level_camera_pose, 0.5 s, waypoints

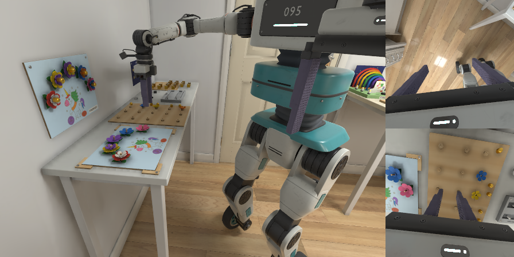R -198 277 810, -2 100 0, 11 0 99, 39. L 212 135 228, 0 100 0, -54 0 84, 128. Base. Camera 352, 1 45 89, 100 -2 0
R450569452498600500511500599039 L553534307500600500446500584128 B500500500

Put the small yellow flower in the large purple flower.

R455574476500600500498500600039
